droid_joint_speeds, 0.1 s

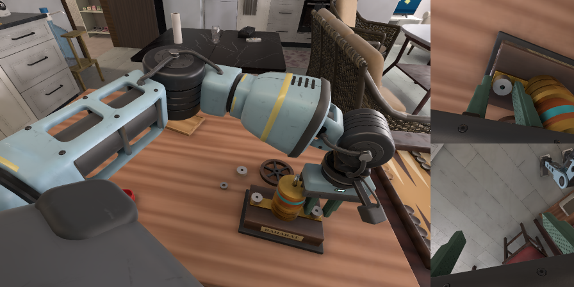R joints 137 35 55 132 63 97 7, 14 -527 1052, 0 0 -100, 0 100 0, 110. L joints 123 16 -100 89 -86 81 -76, 517 33 876, 0 0 -100, -52 85 0, 30. Torso joints 380. Base. Head 40 42. Camera 188 53 1289, 57 47 -67, 64 -77 0

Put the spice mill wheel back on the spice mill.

[0.00, 0.00, 0.00, 0.00, 0.00, 0.00, 0.00, 0.00, 0.10, 0.01, 0.08, 0.01, 0.09, 0.11, -0.01, 0.72, 0.000, 0.000, 0.000, 0.00, 0.00, 0.00]
